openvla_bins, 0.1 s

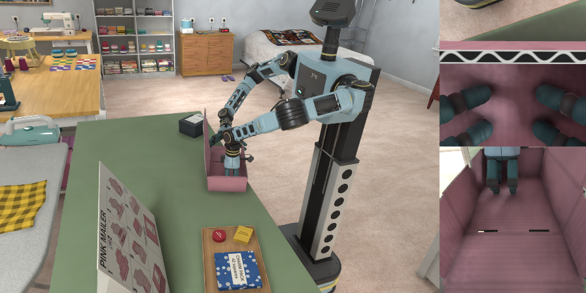R 30 9 1521, -1 77 -63, -100 -3 -2, 112, tips 19 -92 114, 19 95 113, -19 92 115, -19 -94 113. L 48 148 1369, -4 87 49, 0 49 -87, 35, tips 18 26 111, 19 -25 110, -19 -26 111, -19 26 111. Base. Camera 1655, 4 -87 -49

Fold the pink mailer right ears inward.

127 128 128 128 128 128 255 128 128 128 128 128 128 128 128 128 128 128 128 128 128 128 128 128 128 95 128 128 128 128 128 128 128 128 128 128 128 128 128 128 128
